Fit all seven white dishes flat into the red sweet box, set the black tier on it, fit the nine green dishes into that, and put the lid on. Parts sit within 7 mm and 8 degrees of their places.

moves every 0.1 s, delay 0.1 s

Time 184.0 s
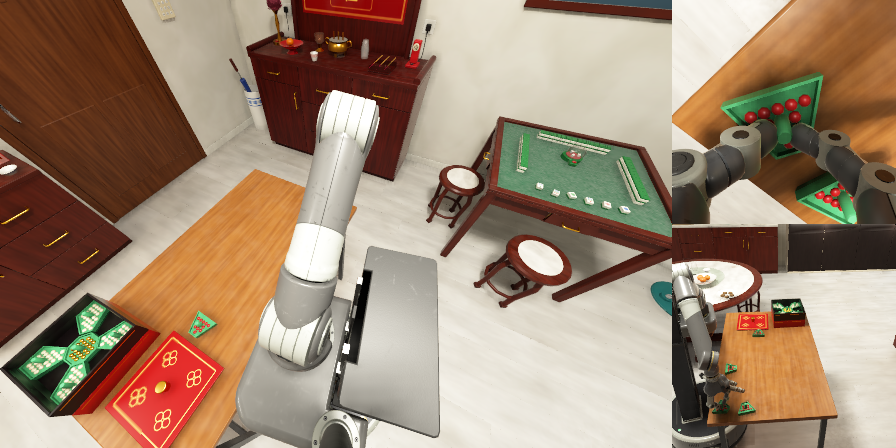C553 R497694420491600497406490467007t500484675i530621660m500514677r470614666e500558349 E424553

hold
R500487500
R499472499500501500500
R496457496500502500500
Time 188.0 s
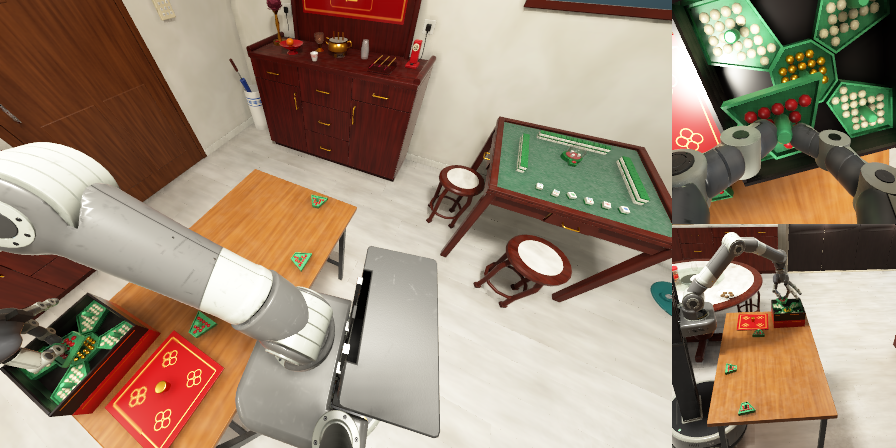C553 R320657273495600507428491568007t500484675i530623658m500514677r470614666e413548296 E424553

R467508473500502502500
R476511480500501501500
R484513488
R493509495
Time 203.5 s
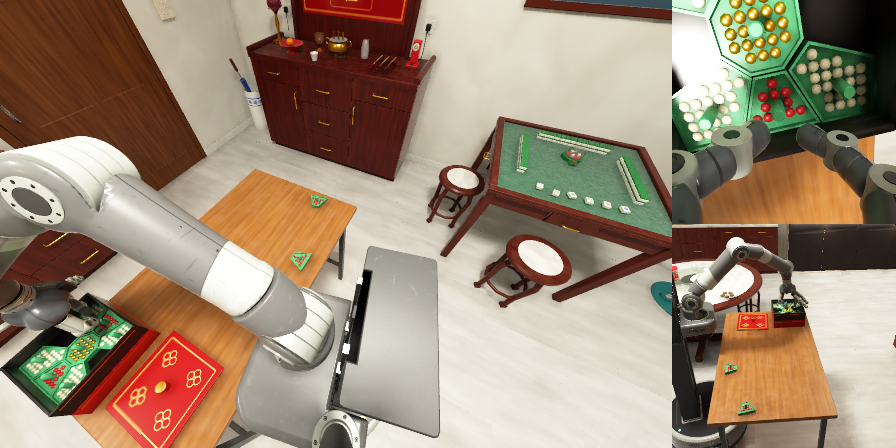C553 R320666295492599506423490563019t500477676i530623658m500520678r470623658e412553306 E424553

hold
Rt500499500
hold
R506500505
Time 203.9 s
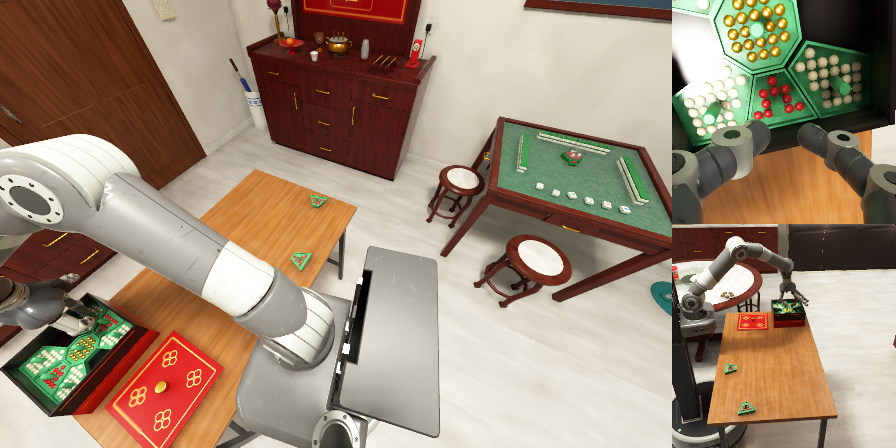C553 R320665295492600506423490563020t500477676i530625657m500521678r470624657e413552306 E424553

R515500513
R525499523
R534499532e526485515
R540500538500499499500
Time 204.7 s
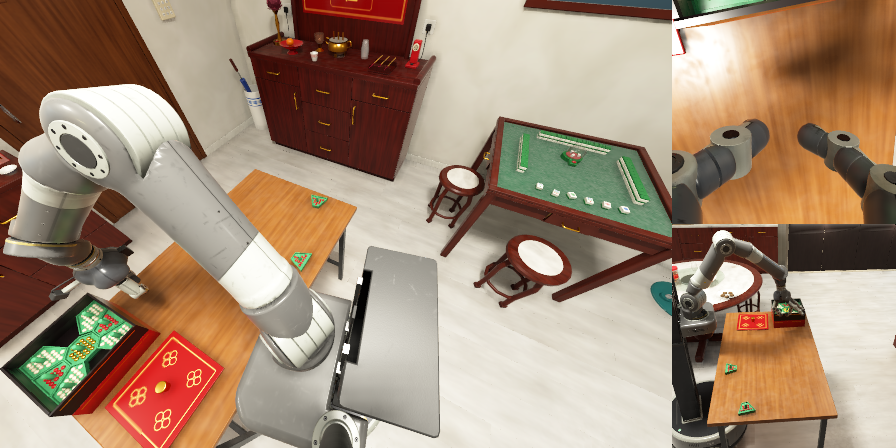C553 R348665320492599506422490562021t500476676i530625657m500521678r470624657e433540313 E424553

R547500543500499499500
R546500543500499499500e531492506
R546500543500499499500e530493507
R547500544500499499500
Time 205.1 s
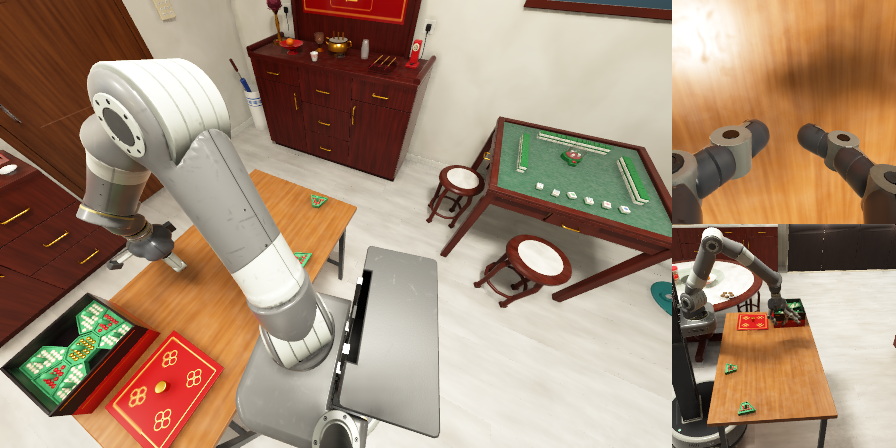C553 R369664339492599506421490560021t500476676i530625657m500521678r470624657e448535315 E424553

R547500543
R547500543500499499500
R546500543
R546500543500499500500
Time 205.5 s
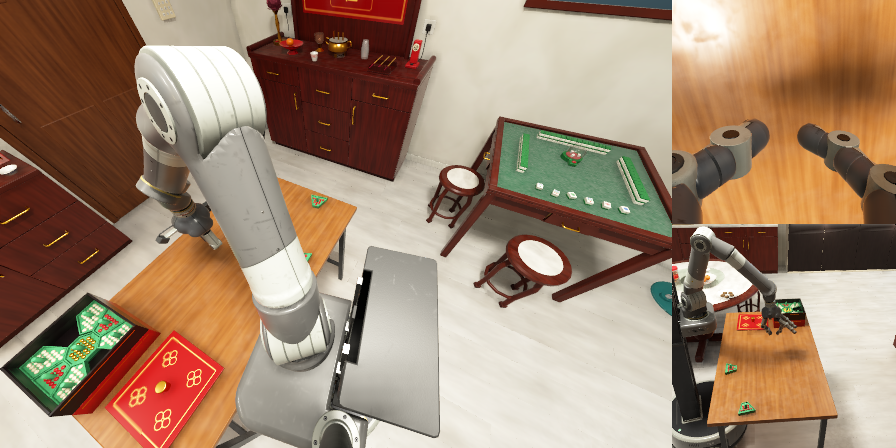C553 R389665359492600506419490558021t500476676i530625657m500521678r470624657e459532317 E424553

R546500543500499500500
R547500543500499499500
R547500543500499499500e521504512
R546500543
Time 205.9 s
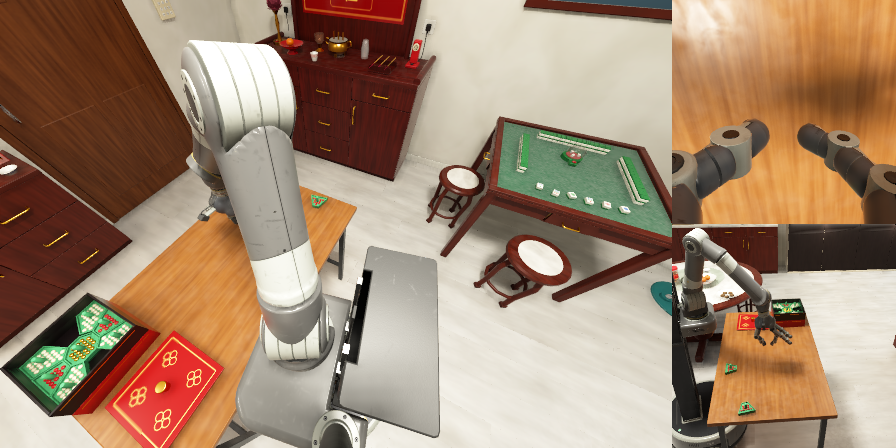C553 R410665377492600505418491557021t500476676i530625657m500521678r470624657e468533319 E424553

R546500543501499500500
R546500543501498499500
R547500543
R547500543500499500500
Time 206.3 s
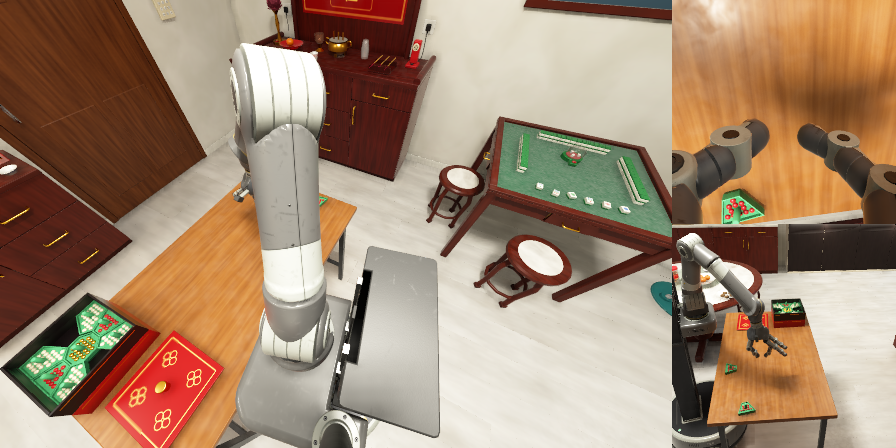C553 R431665397492600505417490555021t500476676i530625657m500521678r470624657e477535326 E424553

R547500543500499500500e523514520
R546501543
R546502543501499500500
R545506542
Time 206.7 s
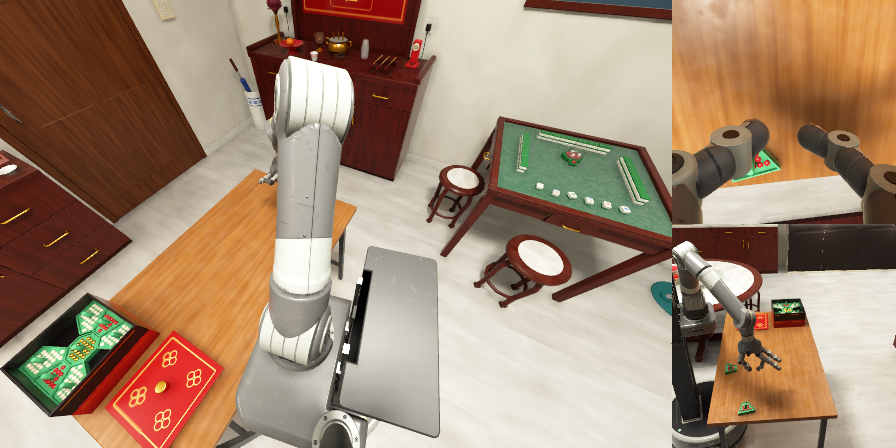C553 R451665416492600505416490554021t500476676i530625657m500521678r470624657e487541334 E424553

R544511540500499499500
R538518535500499499500
R528524527
R519525517
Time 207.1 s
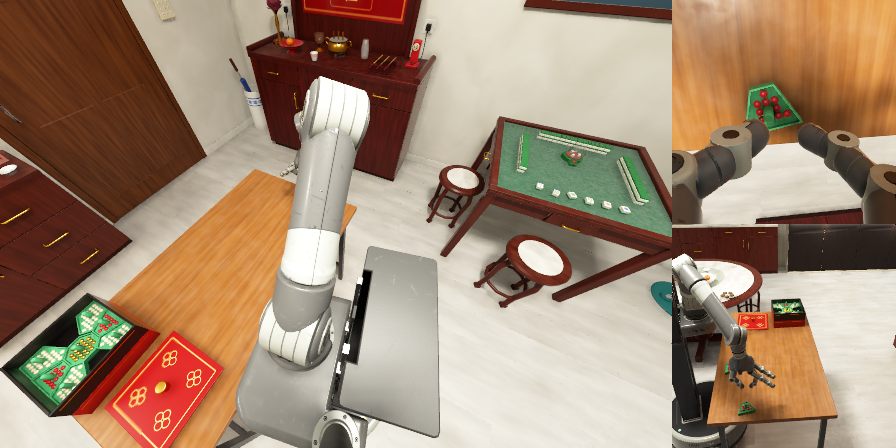C553 R469671432492600504415491552021t500476676i530625657m500521678r470624657e494551345 E424553

R509524509e508515511
R503517503
R501508500
hold
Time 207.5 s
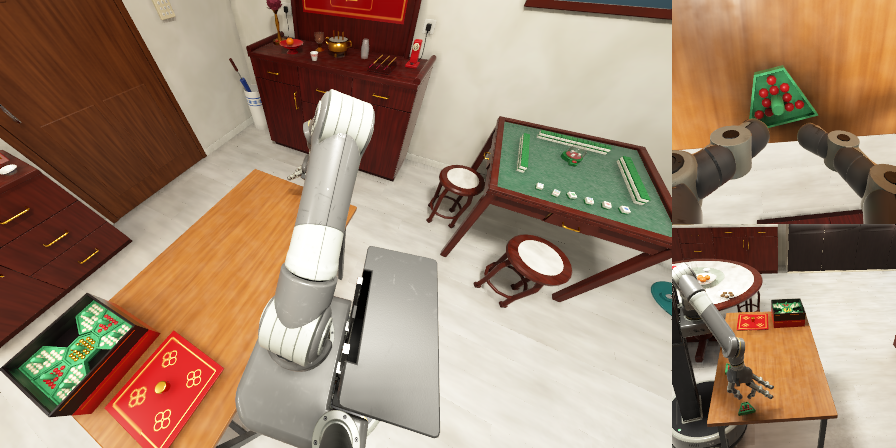C553 R473680436492600504415491552021t500476676i530625657m500521678r470624657e498559351 E424553

hold
hold
R499509500
R499519500
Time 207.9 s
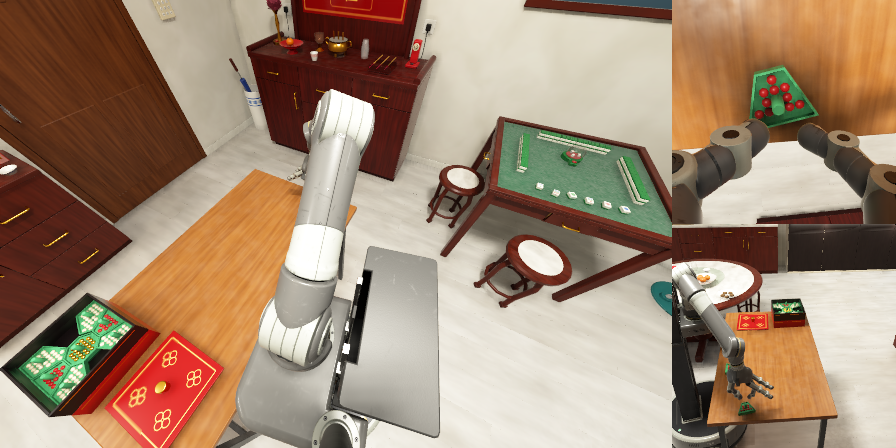C553 R473680436492600505415491552021t500476676i530625657m500521678r470624657e498559351 E424553

R500525500
R500525499
R499520499501499500500
R499514500
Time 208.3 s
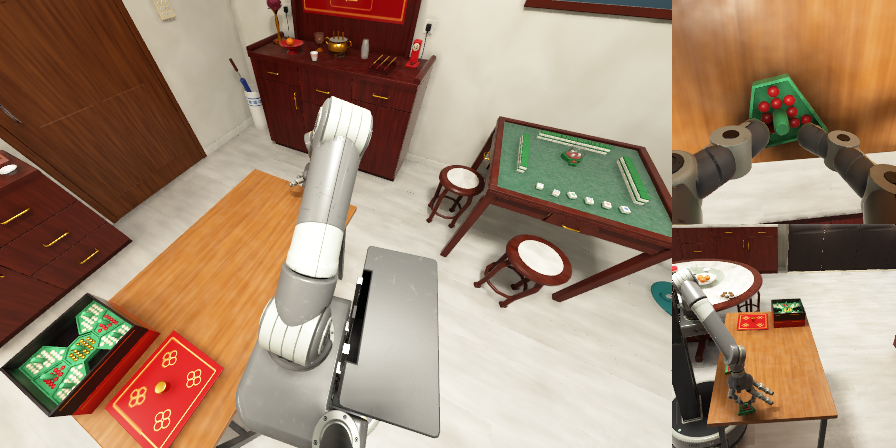C553 R473691436492600504415491552021t500476676i530625657m500521678r470624657e498563355 E424553

R500507500
hold
hold
hold
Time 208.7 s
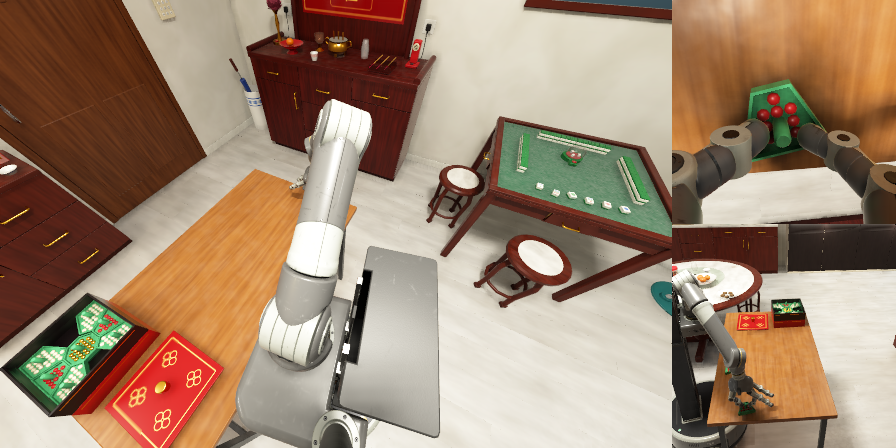C553 R473694436492600505415491552021t500476676i530625657m500521678r470624657e498565356 E424553

Rt500504500m500495500
hold
Rt500504500m500495500
Rt500504500m500495500
Rt500504500m500495500
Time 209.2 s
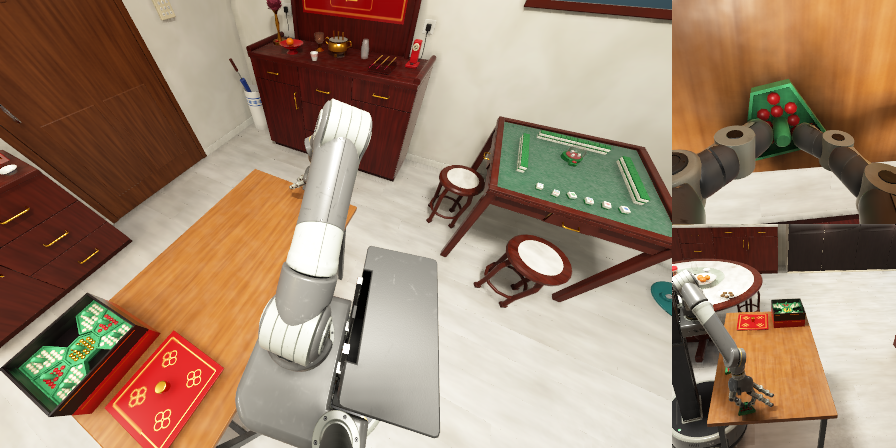C553 R473694436492600505415491552013t500480676i530625657m500516678r470624657e498565356 E424553

Rt500499500m500499500
Rt500503498i500499501m500494497r500499502
Rt500508497i500495504m500487494r500496504
Rt500512495i500491507m500482492r500493506
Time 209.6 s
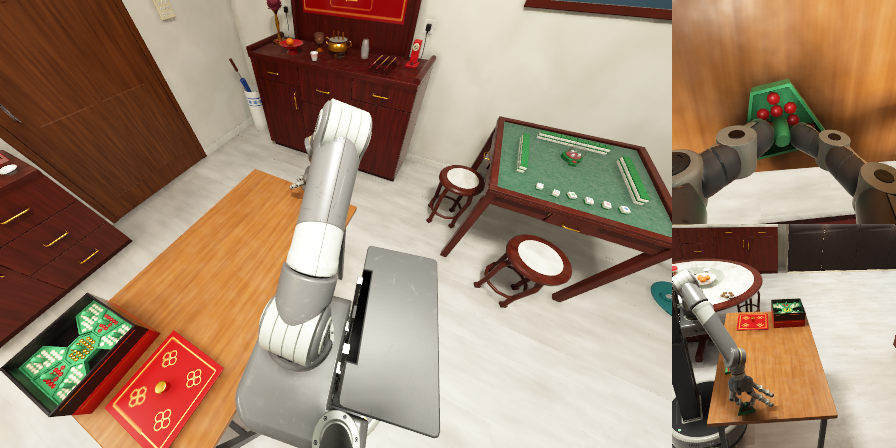C553 R473694436492600505415491552009t500481675i530624657m500514678r470624657e498565356 E424553

Ri500492507m500484493r500493506
Rt500511496i500492506m500484493r500492506
Ri500492506r500492506
Ri500492505r500492506
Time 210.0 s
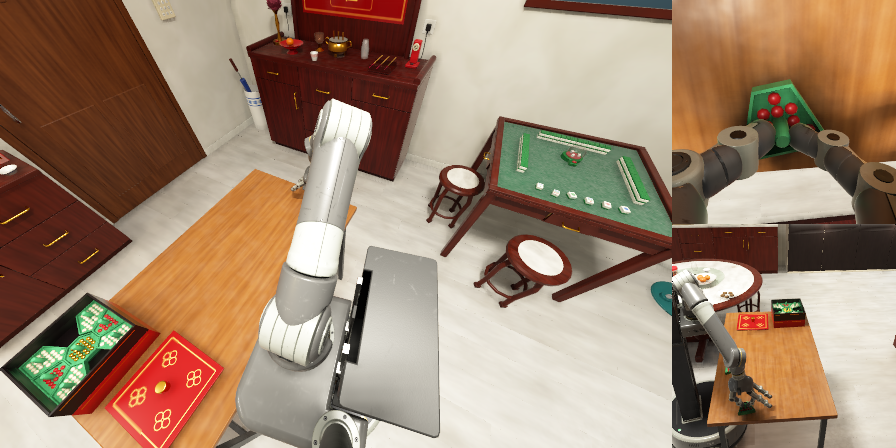C553 R473694436492600505415491552007t500482675i530614666m500513677r470615665e498565356 E424553

Ri500492505r500492505
Ri500492505r500492505
Ri500507495r500507495
Ri500507495r500507495
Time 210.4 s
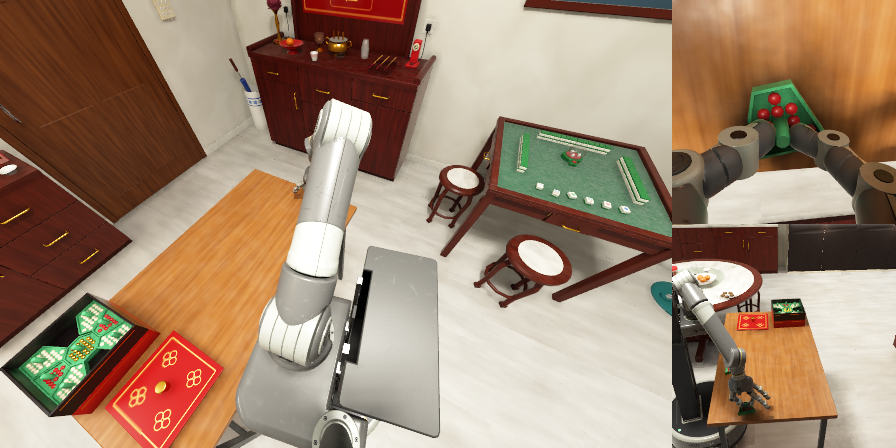C553 R473694436492600505415491552007t500482675i530605672m500513677r470606671e498565356 E424553

Rr500507495
Ri500507495r500507495
Ri500507495r500507495
Ri500507495r500507494
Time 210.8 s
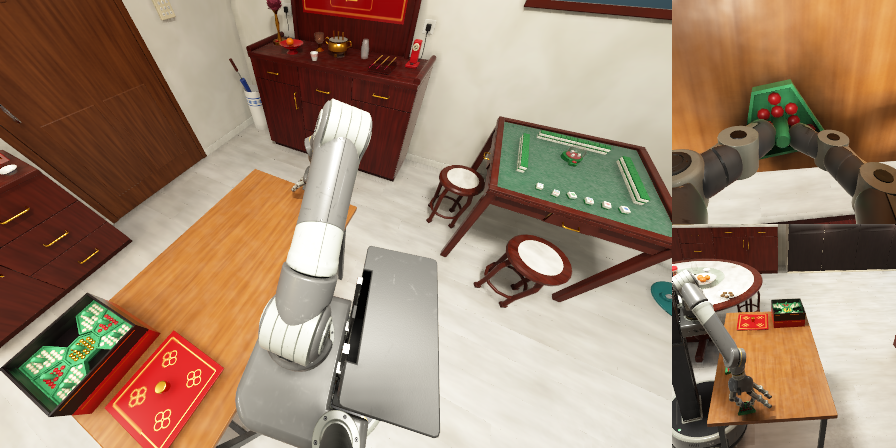C553 R473694436492600505415491552007t500482675i530615665m500513677r470617663e498565356 E424553

Ri500507494
hold
hold
hold
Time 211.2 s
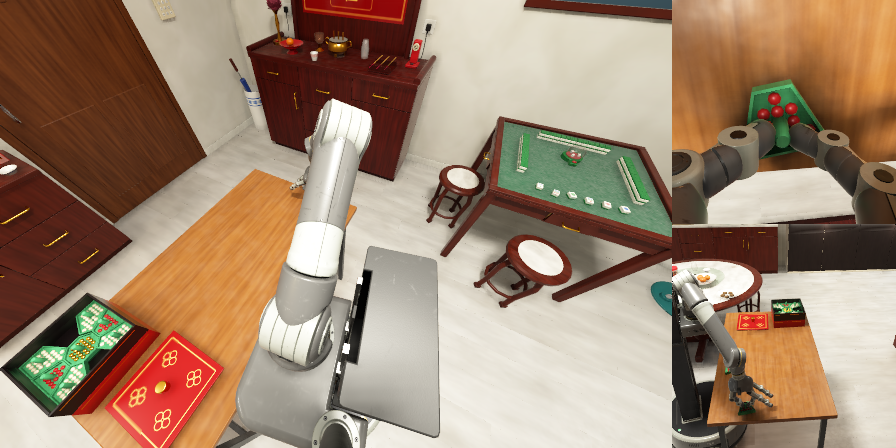C553 R473694436492600505415491552007t500482675i530622659m500513677r470622659e498565356 E424553

R500487500
R499472499
R497457497500498500500
R492449493500495500500
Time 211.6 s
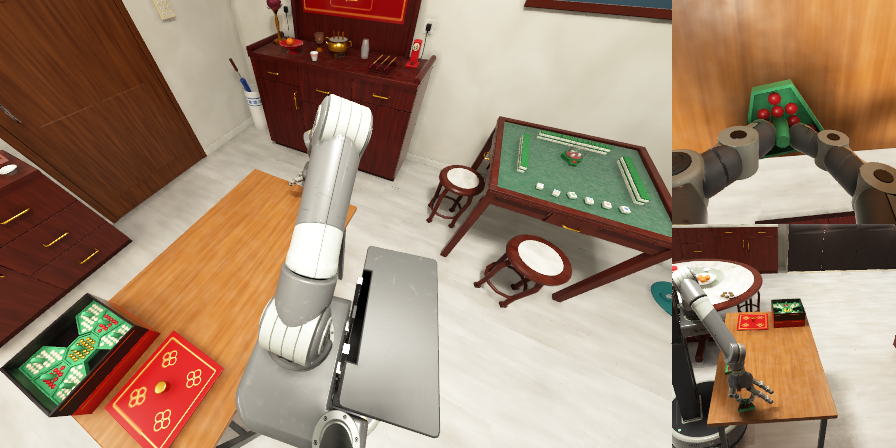C553 R473686435492600505415490551007t500482675i530623658m500513677r470622659e498562353 E424553

R484446487499492500500
R476449479499491500500e494473474
R466458472499490500500
R459469465499489500500
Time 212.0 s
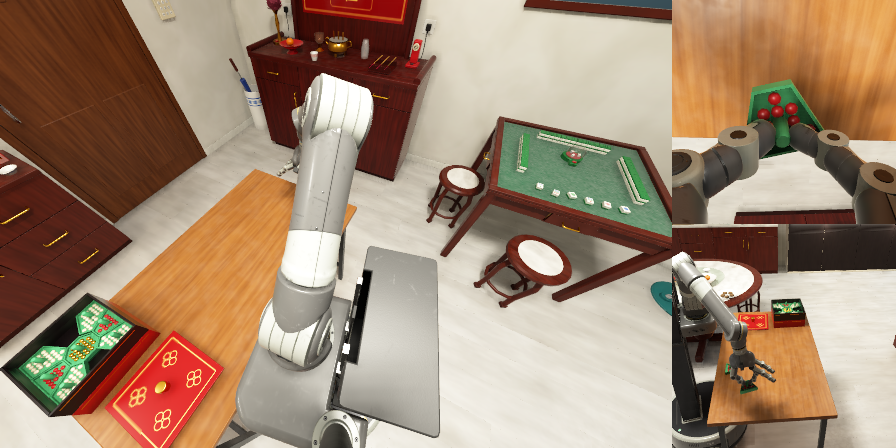C553 R465663429491600505409490541007t500482675i530623658m500513677r470622659e495550343 E424553

R453483461499489500500
R451492459499489500500
R452497458499489500500
R451499458499489500500
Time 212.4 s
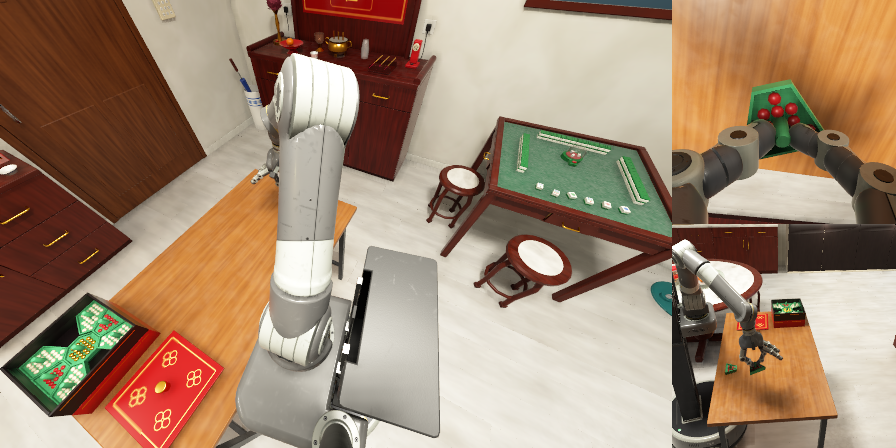C553 R444656412491600503404491525007t500482675i530623658m500513677r470622659e488540332 E424553

R451500458499489500500e487491488
R451500458499489500500
R452500459500489501500
R452500459500489501500
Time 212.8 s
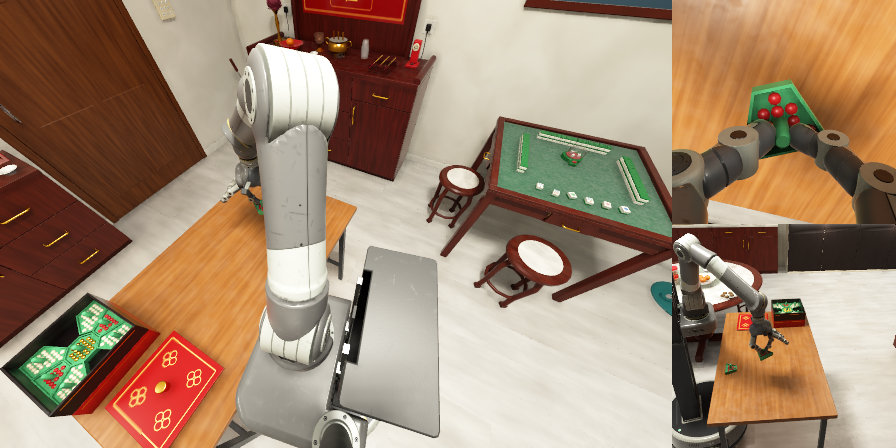C553 R423656393491600501401491508007t500482675i530623658m500513677r470622659e481536326 E424553

R451499458499489500500
R452499459499489500500
R452500459500489501500e485501500
R452500459500489501500
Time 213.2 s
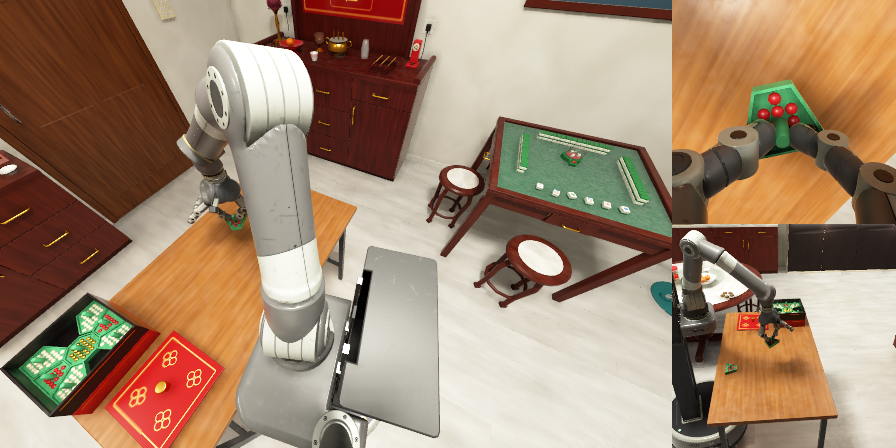C553 R401656375491600500401491491007t500482675i530623658m500513677r470622659e473534323 E424553

R452500459500489500500
R451500459499489500500
R451499459499489501500
R452499459500489501500
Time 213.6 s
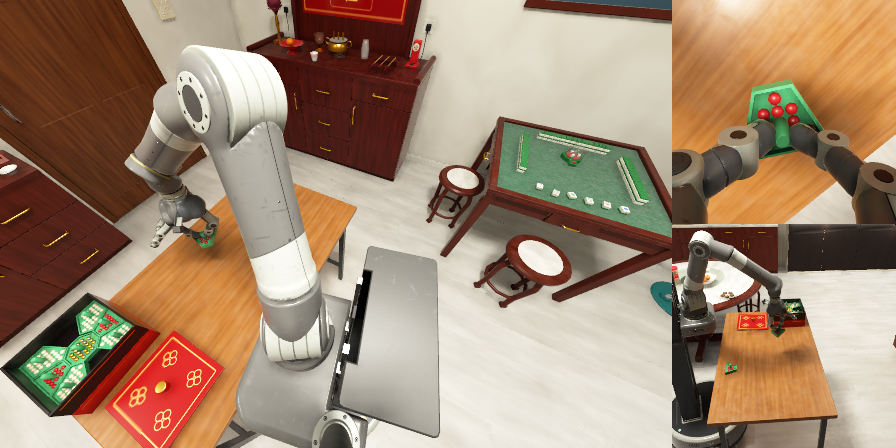C553 R380656356492600498404491475007t500482675i530623658m500513677r470622659e464535324 E424553

R452500459500489501500
R451500459500489501500
R451500459500489501500e468514507
R452499459500489501500e466516506
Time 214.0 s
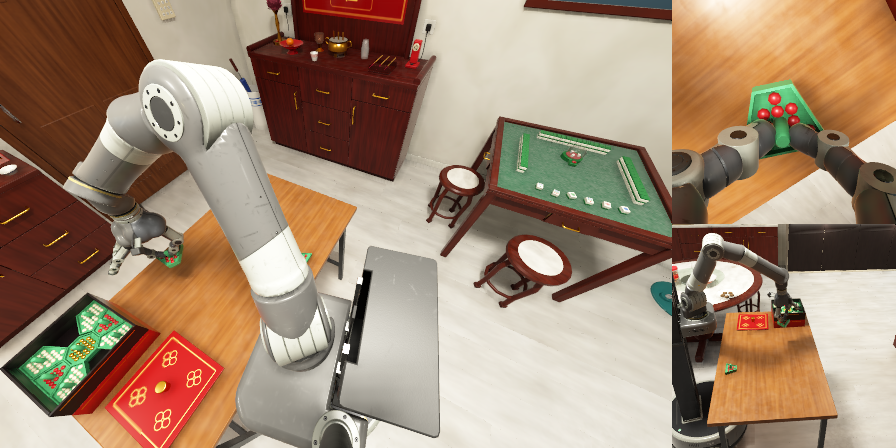C553 R358656338492600497409491459007t500482675i530623658m500513677r470622659e451539326 E424553

R452499459500489500500
R452500459500489501500
R451500458500489501500
R452500459500489501500
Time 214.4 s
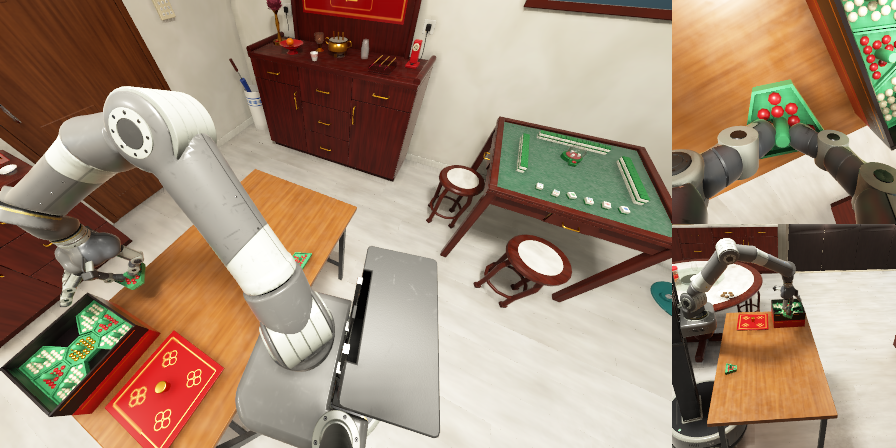C553 R337656320493600495417491444007t500482675i530623658m500513677r470622659e435546327 E424553

R452500459500489501500
R452500459500489501500
R453501460500490501500e458529484
R455503461500491501500
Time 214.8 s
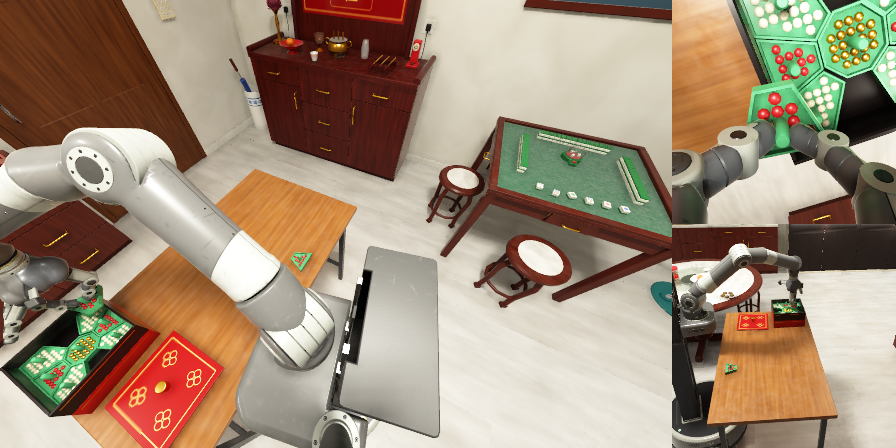C553 R315656302494600494428491431007t500482675i530623658m500513677r470622659e416557321 E424553

R460506466500493501500
R467508472500496501500
R477511481500498501500
R485513489
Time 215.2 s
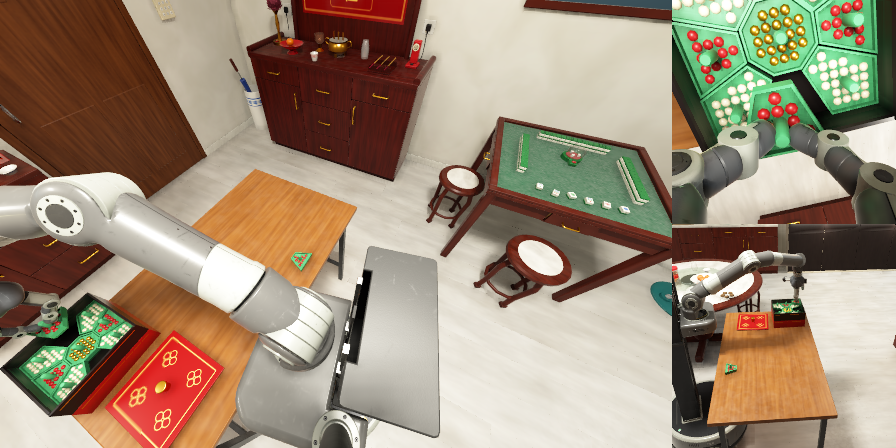C553 R299659288495600493434491425007t500482675i530623658m500513677r470622659e399570312 E424553

R493508495
R498502498
hold
R500499501500500501500
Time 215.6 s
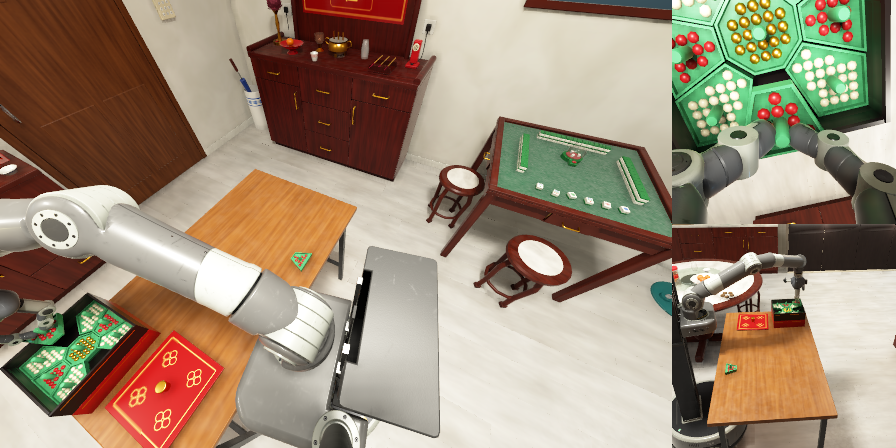C553 R296663285494600493435491425007t500482675i530623658m500513677r470622659e395574309 E424553

hold
R501501500
R500504500500498500500
R499507500500496501500
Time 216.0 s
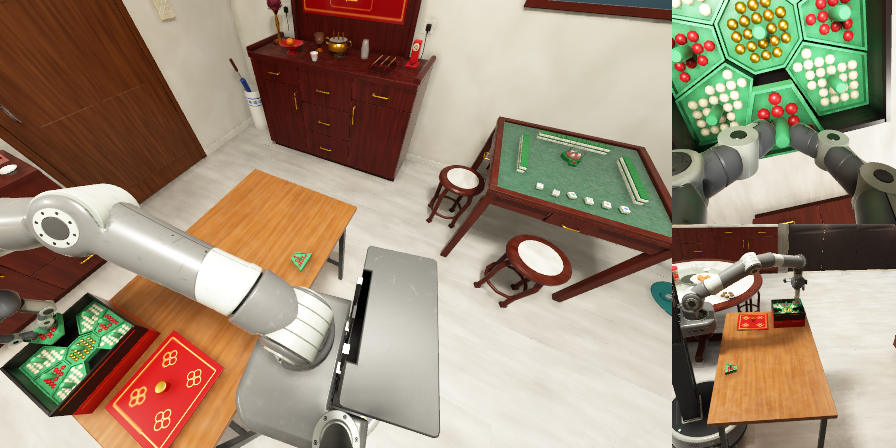C553 R296663285494600493435491424007t500482675i530623658m500513677r470622659e396574309 E424553

R499510500
R500511500500499500500
R499512500
R498512500
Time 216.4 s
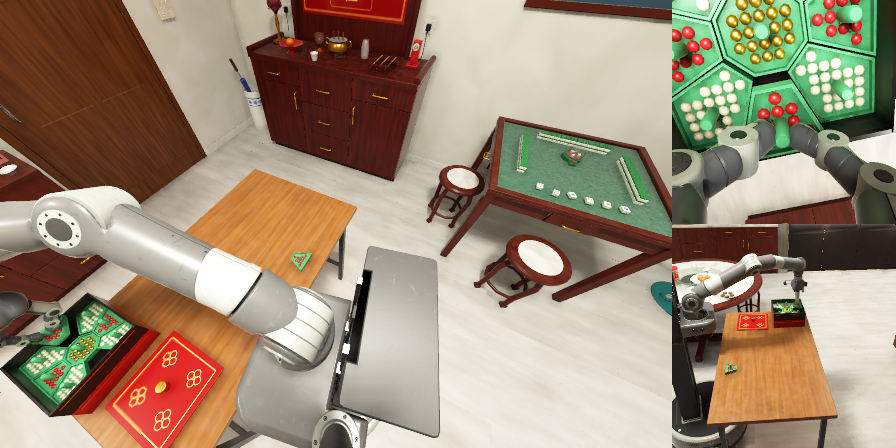C553 R296667285494600493438490422007t500482675i530623658m500513677r470622659e395576310 E424553

R499512501
R500511501
R500510500
R500509500
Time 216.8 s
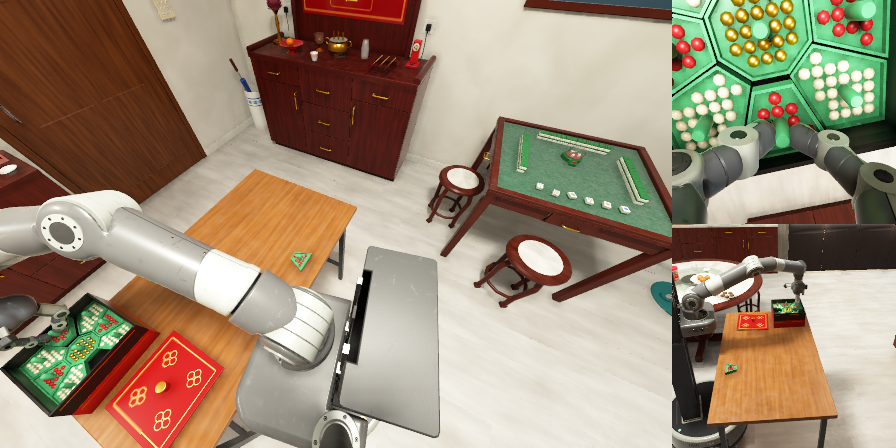C553 R296673285494600493438491422007t500482675i530623658m500513677r470622659e394578310 E424553

R500509500
R500509500
R500507500
R500505500
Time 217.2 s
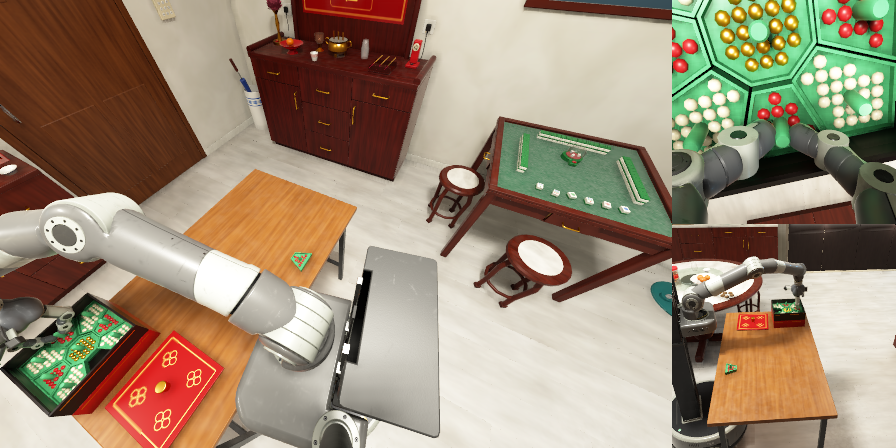C553 R296677285494600493438491422007t500482675i530623658m500513677r470622659e393580310 E424553

R501503500
R501502500
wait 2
Rt500505498i500501499m500492497r500501499
Rt500499500i500501500m500499500r500501500
Rt500498500i500500501m500501500r500500501
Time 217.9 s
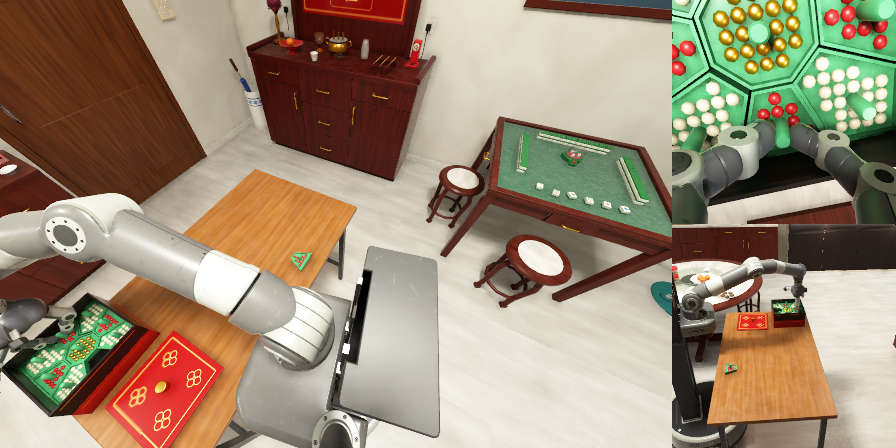C553 R296678285493600493438490422008t500482675i530623658m500513677r470623658e393581310 E424553

Rt500497500i500499501m500502500r500499501
Rt500496500i500499500m500503500r500499500
Ri500503497m500503500r500503497
Rt500497500i500503497r500503497
